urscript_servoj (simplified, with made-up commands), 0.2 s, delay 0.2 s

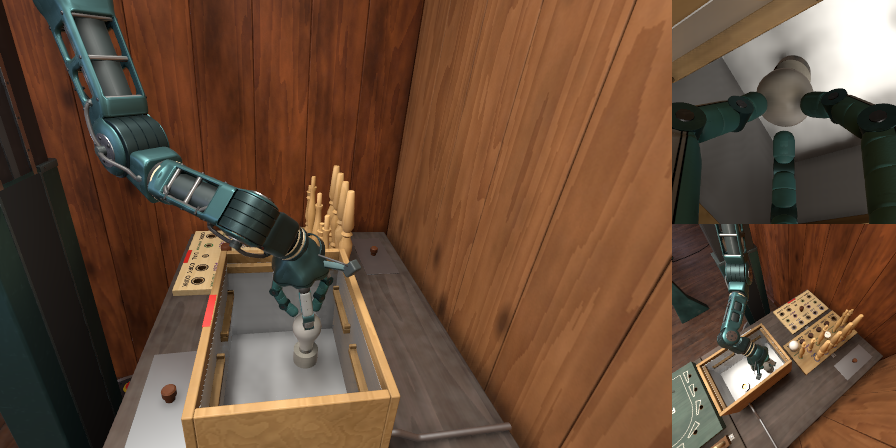R joints 38 15 72 49 -76 97, 467 -172 130, 13 9 -99, -78 -60 -16, 30, tips 0 -24 152, 20 12 152, -20 11 152. Torso joints 827. Base. Camera 436 -673 557, 13 89 -44, 99 -10 8
servoj([0.6629, 0.2635, 1.2500, 0.8499, -1.3351, 1.6917])
rq_move(203)
set_thumb([0.000, -0.024, 0.152])
set_index([0.020, 0.012, 0.152])
set_middle([-0.020, 0.011, 0.152])
set_torso([0.827])
set_base([0.000, 0.000, 0.0000])

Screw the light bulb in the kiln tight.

servoj([0.6382, 0.4964, 0.8878, 0.7027, -1.7816, 0.8939])
set_base([0.000, 0.000, 0.0004])
